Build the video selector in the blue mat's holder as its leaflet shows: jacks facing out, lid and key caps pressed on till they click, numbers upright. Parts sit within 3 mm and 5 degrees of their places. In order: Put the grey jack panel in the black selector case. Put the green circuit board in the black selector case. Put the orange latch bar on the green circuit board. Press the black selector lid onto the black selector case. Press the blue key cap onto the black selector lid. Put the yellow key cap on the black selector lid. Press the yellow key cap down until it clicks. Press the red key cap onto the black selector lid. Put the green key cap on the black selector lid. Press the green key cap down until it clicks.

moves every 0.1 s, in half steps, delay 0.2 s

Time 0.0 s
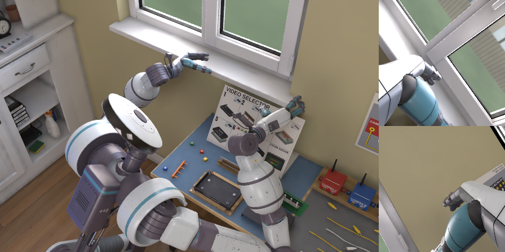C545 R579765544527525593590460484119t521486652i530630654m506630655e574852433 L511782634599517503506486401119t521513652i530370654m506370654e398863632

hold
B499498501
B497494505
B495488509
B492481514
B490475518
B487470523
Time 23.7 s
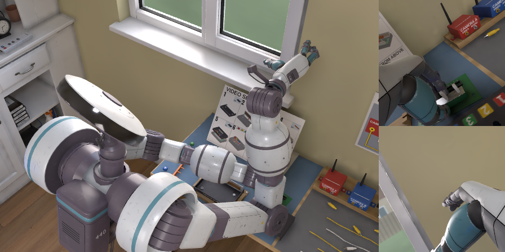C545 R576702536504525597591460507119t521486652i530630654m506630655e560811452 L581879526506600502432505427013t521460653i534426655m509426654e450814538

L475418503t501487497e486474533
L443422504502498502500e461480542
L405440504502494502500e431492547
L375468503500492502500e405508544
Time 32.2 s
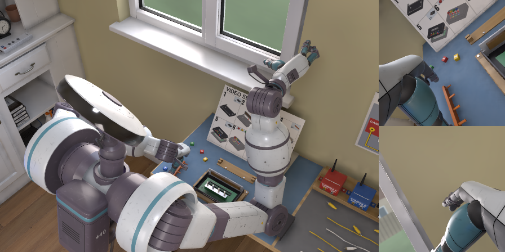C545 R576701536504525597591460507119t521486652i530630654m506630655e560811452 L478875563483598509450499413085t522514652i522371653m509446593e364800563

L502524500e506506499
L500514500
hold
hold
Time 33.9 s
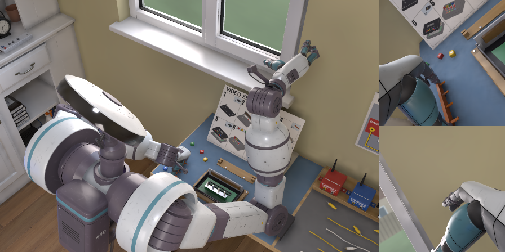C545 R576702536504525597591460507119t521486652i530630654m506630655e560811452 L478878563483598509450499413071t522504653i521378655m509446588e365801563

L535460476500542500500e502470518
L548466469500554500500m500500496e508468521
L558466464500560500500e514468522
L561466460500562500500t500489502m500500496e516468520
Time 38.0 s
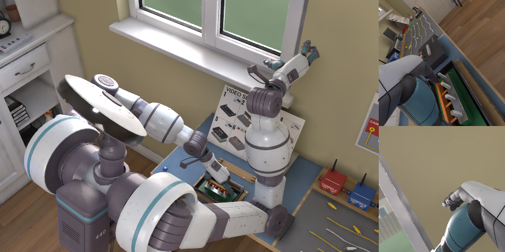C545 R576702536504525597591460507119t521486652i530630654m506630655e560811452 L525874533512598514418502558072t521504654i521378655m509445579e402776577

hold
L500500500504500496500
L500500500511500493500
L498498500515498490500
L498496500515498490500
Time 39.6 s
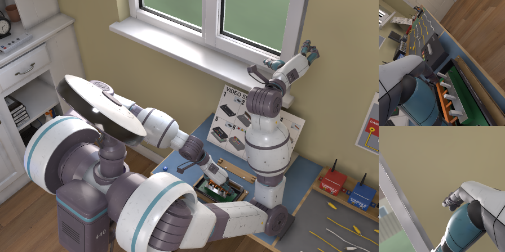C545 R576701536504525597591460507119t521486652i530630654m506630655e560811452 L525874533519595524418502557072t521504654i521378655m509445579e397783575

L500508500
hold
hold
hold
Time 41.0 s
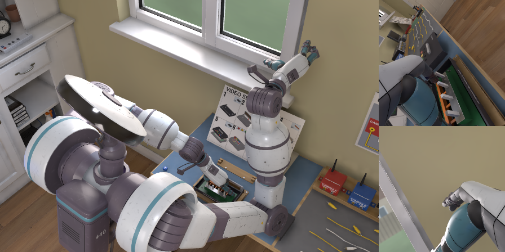C545 R576701536504525597591460507119t521486652i530630654m506630655e560811452 L525875533519595524418502557078t520508653i521375654m509445579e397783575

Lt500501500m500501507
Lt500501500i500499500m500502509
Lm500501509
Lm500500507
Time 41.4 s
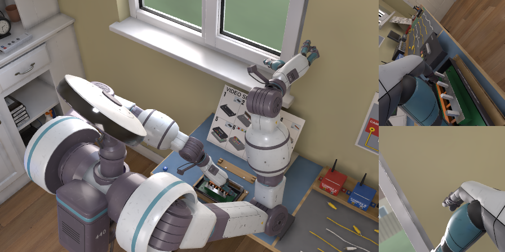C545 R576701536504525597591460507119t521486652i530630654m506630655e560811452 L525875533519595524418502557081t521511653i521373653m509446584e397783575

hold
hold
L500494500
L500478500
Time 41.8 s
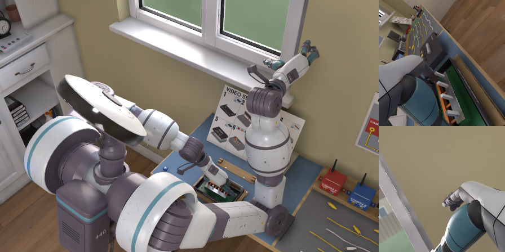C545 R576701536504525597591460507119t521486652i530630654m506630655e560811452 L525875533519595524418502557081t521511653i521373653m509446592e397783575

L500460502
L500450502
L500454502m500500501
L500474500
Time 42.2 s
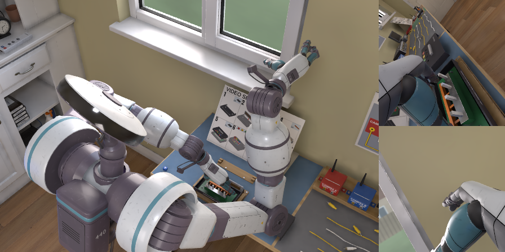C545 R576701536504525597591460507119t521486652i530630654m506630655e560811452 L525870533519595524418502557081t521511653i521373653m509446592e396780576

L500490500
hold
hold
hold
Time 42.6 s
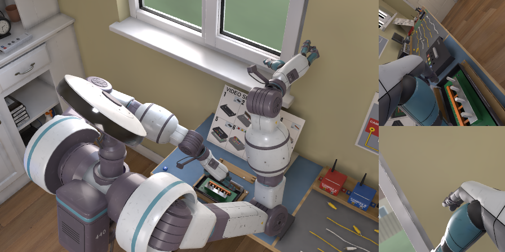C545 R576702536504525597591460507119t521486652i530630654m506630655e560811452 L525865533519595524418502557081t521511653i521373653m509446593e396778577

hold
R498502502498500498500
R497506506496500496500e507500489
R495510510497500492500e512500481
R493514511495502489500e517500476 Le504492502
R490520515493502487500e521498470
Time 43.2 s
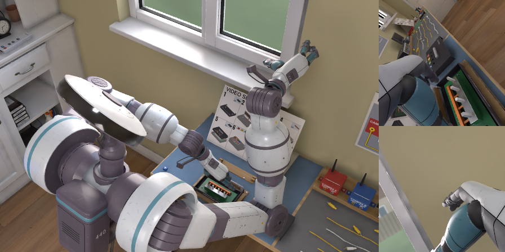C545 R575702537505527596591458507119t521486652i530630654m506630655e561811450 L525865533519595524418502557081t521511653i521373653m509446593e396778577

R488524519492500485500e524494462 L502498502502502500500
R487534523488500483500e527496455
R485540525486500478500e530494449 L500500500500500500500
R485548525486500476500e534492443
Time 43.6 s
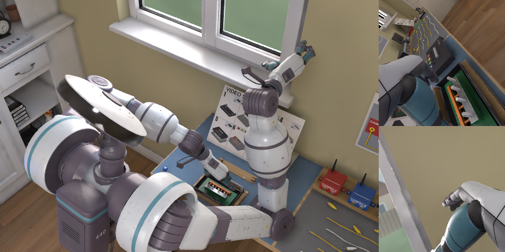C545 R573707540508531595586450509119t521486652i530630654m506630655e565810443 L525865533519595525418501558081t521511653i521373653m509446593e397777577

R485558527484498476500e535492435
R485570527480496476500e538488430
R485578525479496474500e536482425
R486594523479496472500e537482417
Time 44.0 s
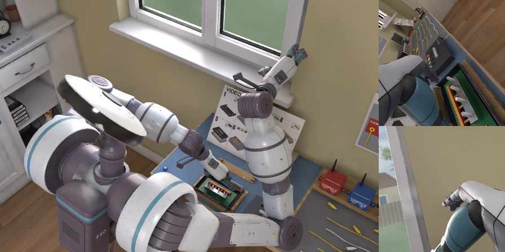C545 R571717545514540591577438515119t521486652i530630654m506630655e572808431 L525865533519595524418502557081t521511653i521373653m509446593e397777577

R488604519477494471500e535480415
R491612511475494473500e536474411
R495622506473492475500e534468409
R496634498471492475500e532466407
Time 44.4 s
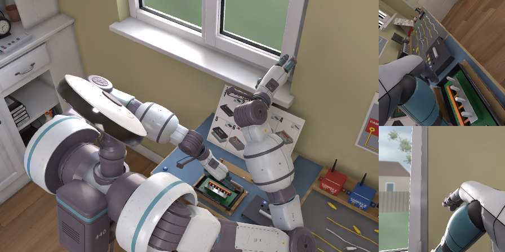C545 R568737549521550584564428527119t521486652i530630654m506630655e578804414 L525865533519595524418502557081t521511653i521373653m509446593e397777577

R501642488470490477500e528464406
R503646476470490477500e526460404
R508648465468488478500e522454406
R509650455468488480500e518452409
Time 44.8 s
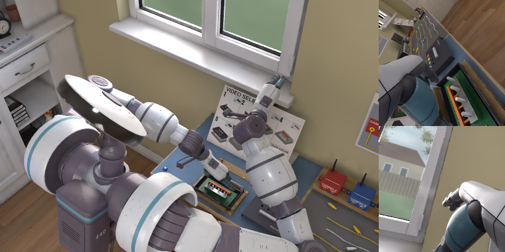C545 R568764548527562574549425545119t521486652i530630654m506630655e583798396 L525865533519595524418502557081t521511653i521373653m509446593e397777577

R512648445467490484500e515450413
R511646435469490487500e511448417
R512640427469490489500e509448420
R513632421469490491500e506448424
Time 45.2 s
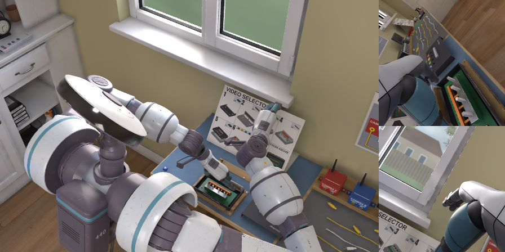C545 R570794538531573561536431563119t521486652i530630654m506630655e586789379 L525865533519595524418502558081t521511653i521373653m509446593e397777577

R513622417471490491500e503450432
R513612415473492493500e501452436
R511602415474492495500e500454444
R511590419476494497500e497458449
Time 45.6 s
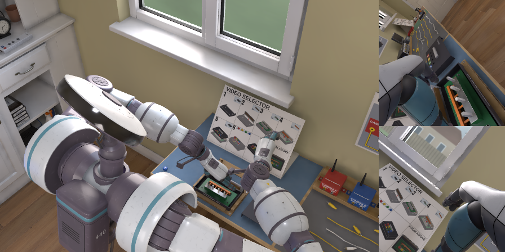C545 R572820522534581548526443578119t521486652i530630654m506630655e586779364 L525865533519595524418502558081t521511653i521373653m509446593e397777577

R508578424480494498500e497462457
R507564432482496498500e496468463
R504554440484496498500e497472470
R503542450488496499500e497476475
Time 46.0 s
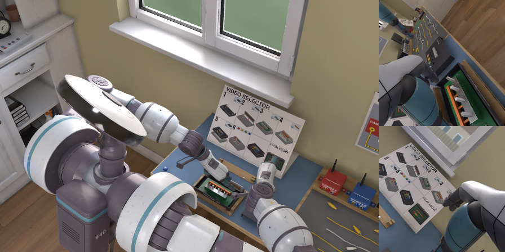C545 R574838505534586537522454586119t521486652i530630654m506630655e585772355 L525865533519595525418502557081t521511653i521373653m509446593e397777577

R502530464492498501500
R503520476494500501500
hold
hold
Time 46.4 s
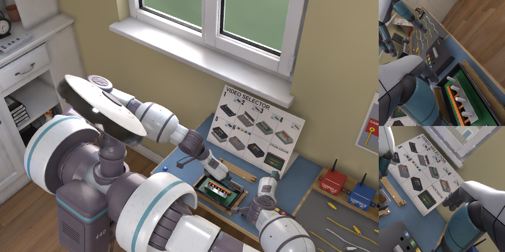C545 R574846496533589531520461590119t521486652i530630654m506630655e584768351 L525865533519595524418502557081t521511653i521373653m509446593e397777577

R500500500
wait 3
Ri498500500m500490500
Ri496500500m500463493
Ri493500499m501435468
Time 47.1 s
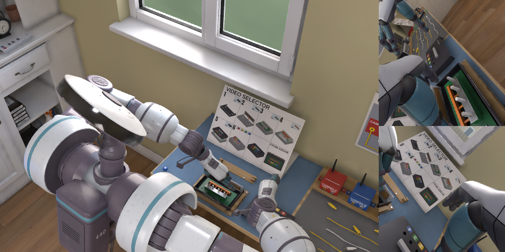C545 R574847495533589530520462590119t521486652i530630654m506630655e584768351 L525865533519595524418502557081t521511653i521373653m509446593e397777577

Ri494500499m502438450
Rm503463448
hold
Ri499500500m501498488
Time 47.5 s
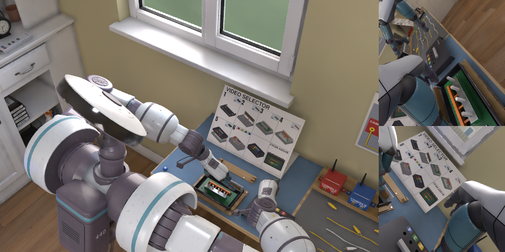C545 R574847495533589530520462590088t521486652i523629653m507560615e584768351 L525865533519595524418502557081t521511653i521373653m509446593e397777577

Rm500500496
Rm500500498
hold
hold
R500504500498502502500t500503501i500491502 L476498514500492496500
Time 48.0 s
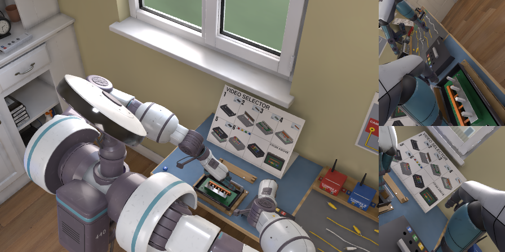C545 R574847495533589530520462590086t521486652i522629653m508555593e584768351 L525865533519595524418502557081t521511653i521373653m509446593e397777577

R500508500496504504500t500506501i500487502 L450494531499484492500
R500510502493508505500t500509501i500485501 L418492548497474490500
R498510502493510505500t500510500i500488500 L403486558498468486500
R500514502493510507500t500510500i500490500 L393488563498464484500
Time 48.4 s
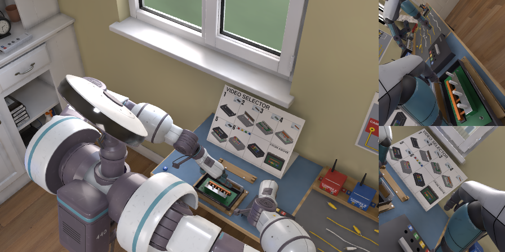C545 R574848495532591527523465591073t522492653i522616655m508555593e584769352 L517864538520594526413505549081t521511653i521373653m509446593e383780576

R502518500493512507500t500510500i500490497 L388488566498462484500
R504518502493514509500t500511500i501489491 L386488568498462484500e349502446
R502520502491514509500t500511499i502489486 L386488570498462484500e356492440
R502522502489514511500t500511495i502491484 L386488570498462482500e366486435
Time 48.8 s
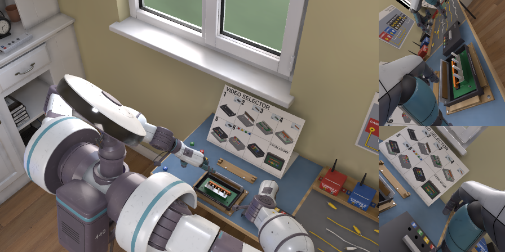C545 R574852495528594521532470590053t522505653i522602651m508555593e585772355 L495861552523593529405516526081t521511653i521373653m509446593e353782568

R500522502489516511500t501511487i502491489 L386488570500460484500e375480432
R500524502491516513500t502511482i501491495 L384490568500460486500e388474434
R502522502491516511500t502508485i502490499 L386488568501458488500e404466439
R504522500493516511500t501508492i501489500 L388488570501458490500
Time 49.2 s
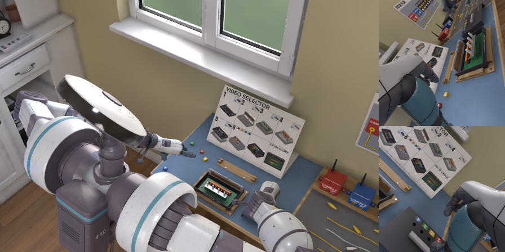C545 R574856495522597512544479587032t523520642i525589635m508555593e585775360 L473859566524591534403526500081t521511653i521373653m509446593e328778556

R502520502493516511500t500509497i500495500 L390488571501458492500
R502520500495514512500t500509499i500496500 L390488569501460492500
R502518502495514512500t500507500 L390488567501460492500
R502518500495512510500t500507500 L399488562501462492500
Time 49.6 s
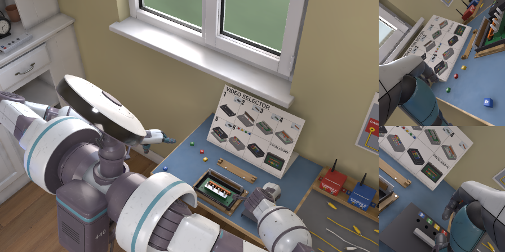C545 R574861495515599506554487583017t524530633i526580635m508554593e586778363 L451856580519590539409531474081t521511653i521373653m509446593e312768547

R502514502495512510500t500499499i500497499 L409490557501466494500
R502512500495512510500t501504498i502492497m500500497 L424492548501472494500
R502512502495510510500t500499500i500499500m501500500 L435494541502476496500
R502510502495510508500t500503501i500502501m500500501 L446496532502480498500
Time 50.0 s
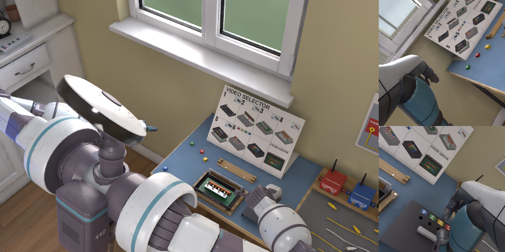C545 R574864495508600501562494578011t524534632i527576634m508554592e586780365 L432854592514589543419536454081t521511653i521373653m509446593e305757543

R502510502497508506500t500500501i499502501 L459496526500484498500
R500512500497506506500t501506498i501495498m500500497e503500508 L476496516
R500516498498504504500t500502500i500501500m500500501 L491500505500496500500
R502516500m500500501
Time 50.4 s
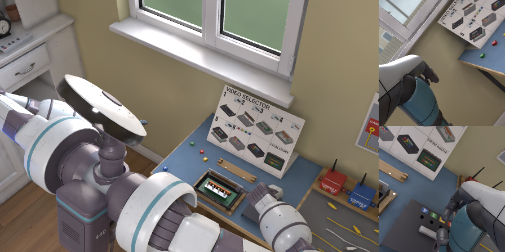C545 R574866495503600499566499575007t524537633i527576635m508554592e586781367 L424853598511589545425537445081t521511653i521373653m509446593e303752541

R500518498
R500516498
R500514498
R500508500
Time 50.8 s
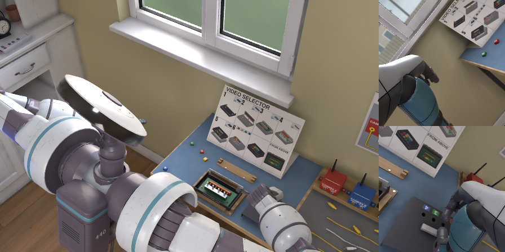C545 R574869495502600498567500574007t524539633i527578635m508554593e586782368 L424853598511589545425537445081t521511653i521373653m509446593e303752542

hold
hold
hold
R503520494506500501500
R505538488510502503500
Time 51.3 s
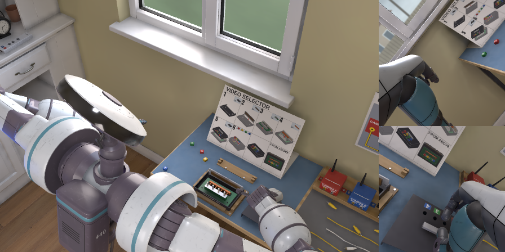C545 R574870495502600498567500574007t524539633i527578635m508554593e586783368 L424853598511589545425537445081t521511653i521373653m509446593e303752542

R505546488508502503500
R502536496
R500522500
hold
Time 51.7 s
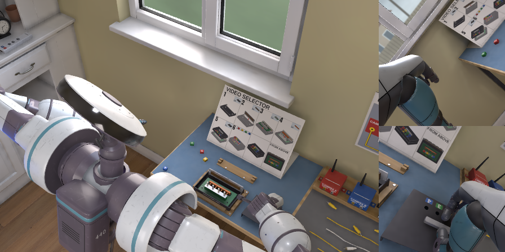C545 R575878493501600503568497574007t524539633i527578635m508554593e584785366 L424853598511589545425537445081t521511653i521373653m509446593e303752541

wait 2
Ri499501501
Rt500503501i500498501
Rt500504501i500496501
hold
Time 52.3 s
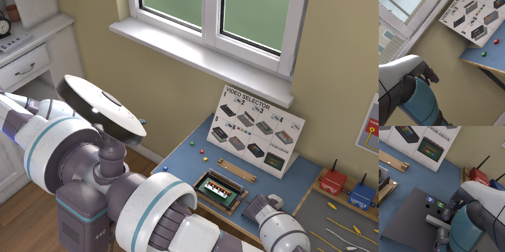C545 R575878493501600503568497574007t524539633i526578635m508554593e584785366 L424853598511589545425537445081t521511653i521373653m509446593e303752542

Rt500504500i500495500
Rt500498500i500495500
hold
Ri500496501
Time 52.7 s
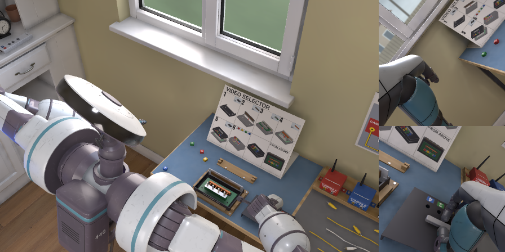C545 R575878493501600503568497574002t524542633i527573635m508554593e584785366 L424853598511589545425537445081t521511653i521373653m509446593e303752542

Rt500503499i500499499m500500499
Rt501508497i501496498m500499496
R498506498t501511496i501494496
R498492500m500500496
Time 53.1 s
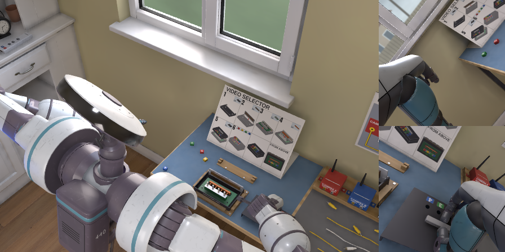C545 R575878494501600503568497574001t524541633i527570634m508554593e584785366 L424853598511589545425537445081t521511653i521373653m509446593e303752542

R494470499i501492497m500500496
R488452499500492500500m500500496
R478452498500478500500t501509497m500500496
R466464494500462500500i502491496m500500496e510460483
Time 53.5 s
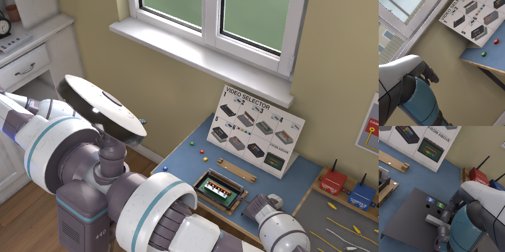C545 R574875493501600503567497574000t524543632i527571635m509554587e584783365 L424853598511589545425537445081t521511653i521373653m509446593e303752542

R456474493500450500500e510458483
R452478493500442500500i502491495m500500496e508460483
R445480492502438500500e508462485
R443480492502438500500 L500500500
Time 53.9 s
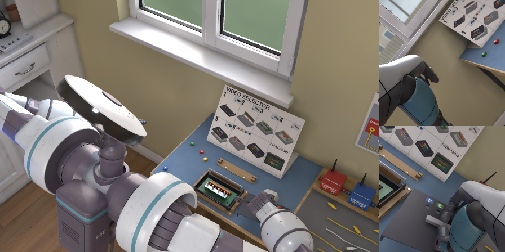C545 R567868493501600503545497589000t524544633i528571636m509554583e586776361 L424853598511589545425537445081t521511653i521373653m509446593e303752542

R441480492500438502500m500501498
R443478492500436502500
R441480492500436502500
R441480492500438502500
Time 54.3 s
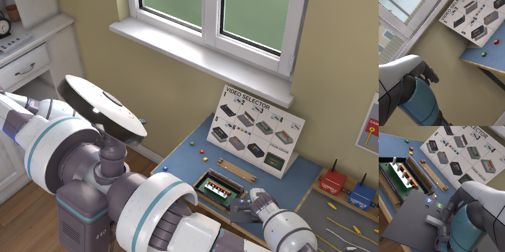C545 R556864491501600503504497600000t524544633i528571636m509555579e588769361 L424853598511589545425537445081t521511653i521373653m509446593e303752542

R440480494500438502500
R442480494500438502500
R440480494500436502500e514486540
R444482498500436502500e513492550
